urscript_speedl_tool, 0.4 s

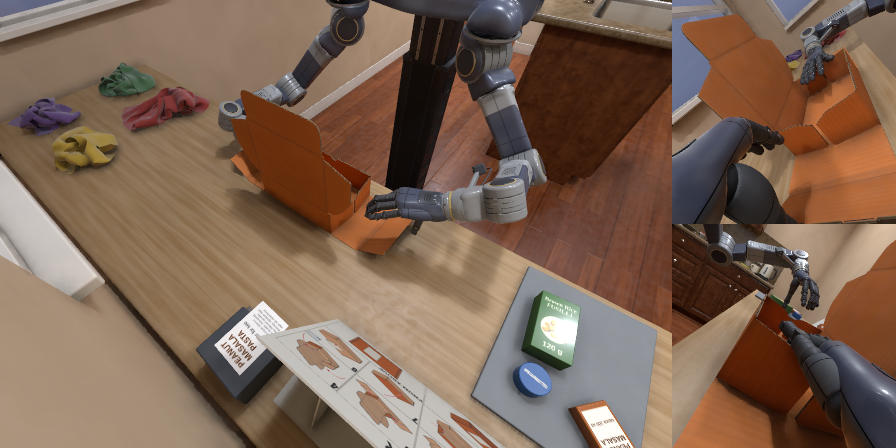R -162 628 700, 44 86 -27, 61 -50 -61, 30, tips 59 102 74, 26 140 101, 4 154 102, -17 145 98, -40 123 85. L 120 550 442, -38 91 13, 86 41 -31, 96, tips 15 12 123, 21 -104 125, 4 -106 125, -12 -106 121, -28 -103 103. Base. Camera 638, -2 79 61, 100 2 0

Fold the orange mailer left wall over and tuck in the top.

speedl(in_tool([0.001, -0.001, 0.001, 0.00, 0.01, 0.01]), a=5) # right
rq_move(176) # right
set_thumb([-0.004, 0.002, 0.002]) # right
set_index([-0.001, -0.010, 0.010]) # right
set_middle([0.000, 0.000, 0.000]) # right
set_ring([0.000, 0.000, 0.000]) # right
set_little([0.000, 0.000, 0.000]) # right
speedl(in_tool([0.001, 0.007, 0.016, 0.06, -0.01, -0.02]), a=5) # left
rq_move(0) # left
set_thumb([-0.002, -0.015, 0.005]) # left
set_index([0.003, 0.005, 0.001]) # left
set_middle([0.000, 0.000, 0.000]) # left
set_ring([0.000, 0.010, 0.000]) # left
set_little([0.001, 0.010, 0.004]) # left
set_base([0.000, 0.000, 0.000])
